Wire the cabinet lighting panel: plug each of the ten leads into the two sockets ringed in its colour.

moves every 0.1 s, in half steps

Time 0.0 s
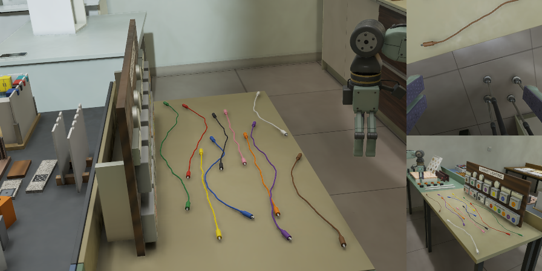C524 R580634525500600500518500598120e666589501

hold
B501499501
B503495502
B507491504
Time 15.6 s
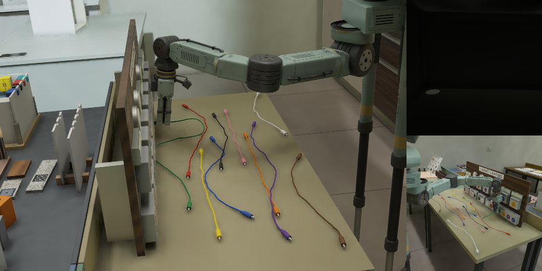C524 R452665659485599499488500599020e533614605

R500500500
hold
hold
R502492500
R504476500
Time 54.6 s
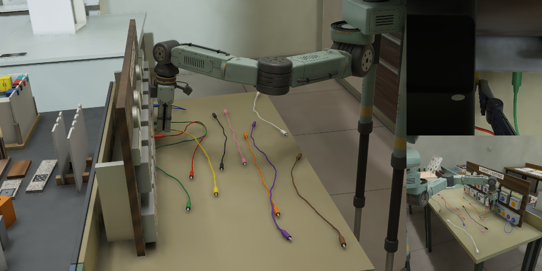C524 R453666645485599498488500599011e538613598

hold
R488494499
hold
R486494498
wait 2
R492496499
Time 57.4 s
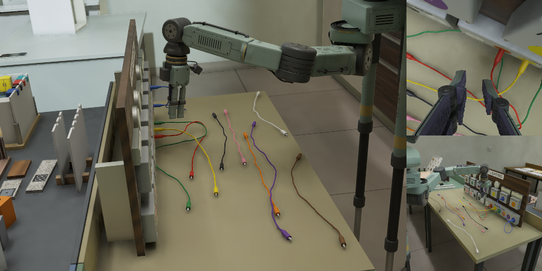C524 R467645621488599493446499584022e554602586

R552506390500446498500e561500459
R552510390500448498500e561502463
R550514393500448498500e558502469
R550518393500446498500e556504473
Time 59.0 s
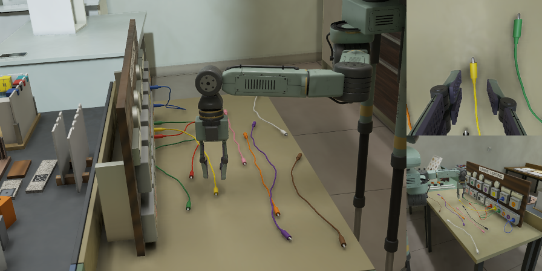C524 R494666562499599489400500502035e585612570

hold
R500516500500496500482
R500534502498494500500
R500540502498494500500
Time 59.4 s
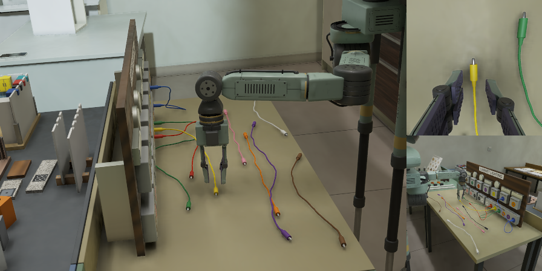C524 R494670562500599488400500500028e585613570

R500538502500494500500
R502530500
R500520500
R500510500
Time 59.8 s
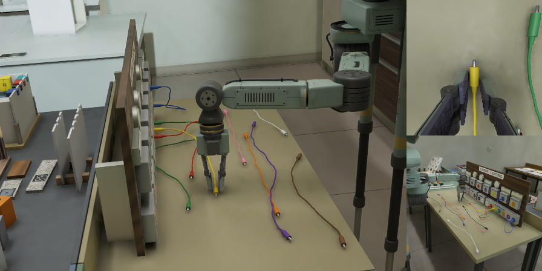C524 R494676562500599488400500497017e585617569

hold
R500502500500500500483
hold
hold
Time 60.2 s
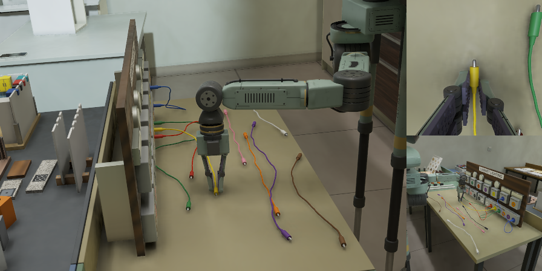C524 R494676562500599489400500497012e585617569

hold
hold
hold
hold
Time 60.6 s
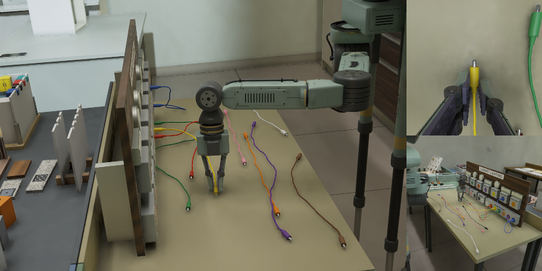C524 R494676562500599488400500497011e585617569

hold
R498484502e496484501
R497464508500502500500
R491446525500512500500
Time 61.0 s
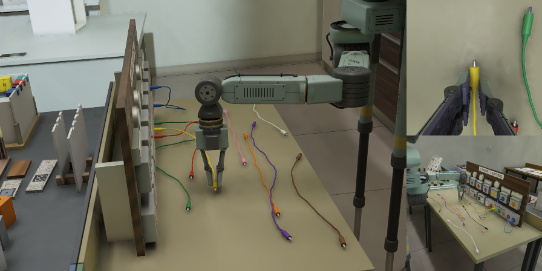C524 R494671563500599488400500499011e584615570

R482438546500524500500
R471440569500540498500e474470511
R465446586500554498500e466470514
R463454590500558500500e462478515
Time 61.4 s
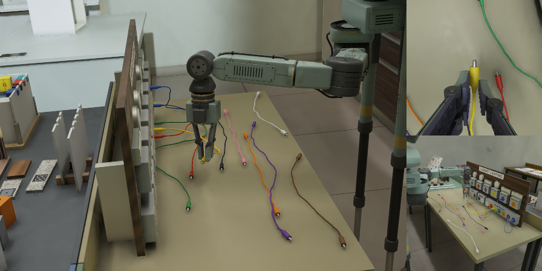C524 R487658579497599489405500532011e579608572

R460458596502562500500e460484517
R460462596502562500500e455484521
R460464598500560500500e451486524
R462462598500560500500e446486528
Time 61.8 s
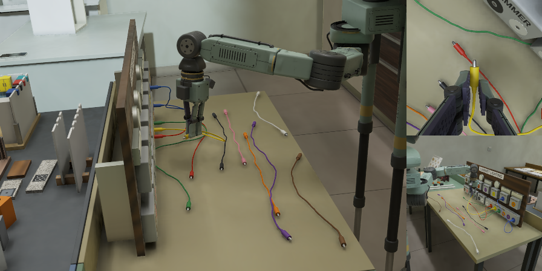C524 R478650601492599491430501571011e569605576

R462462594502560500500e448484530
R462460596502562500500
R462460594500560500500
R463460588500554500500
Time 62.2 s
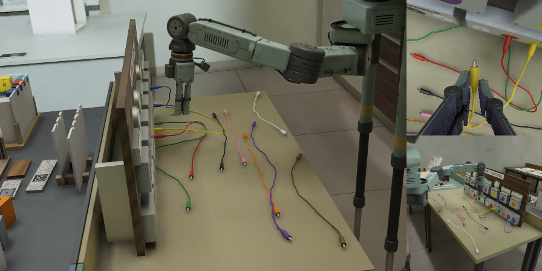C524 R470641622490599496469500595011e557602584

R465464574500544500500e450484542
R462468562502530500500e457482541
R462478546502516500500
R465492526500506502500
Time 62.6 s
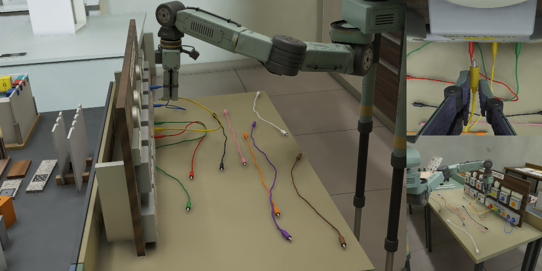C524 R462635634490599499489500599011e546598594

R473502509
R486502500
hold
hold
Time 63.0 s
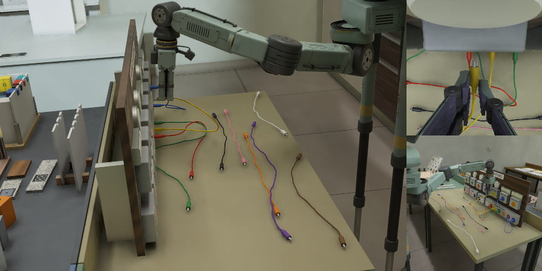C524 R459635634489599499489500599011e543599596

hold
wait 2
R494500501
R488502501
R488502499
